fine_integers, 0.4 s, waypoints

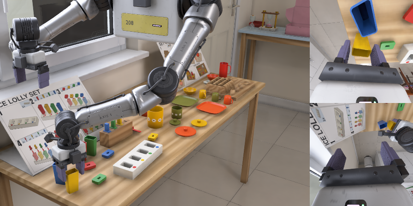R 511 -188 335, 0 0 -100, 0 100 0, 94. L 570 4 70, 0 0 -100, -94 35 0, 55. Base. Camera 1361 731 747, -82 -44 -38, -48 88 1
51147,-18767,33542,-1,31414,-12,9400,57021,380,7041,-17895,25804,14,5500,0,0,0

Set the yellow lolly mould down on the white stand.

51177,-18788,33563,-2,31411,-10,9400,57101,365,6731,-17882,25784,-21,5500,-7,-5,0
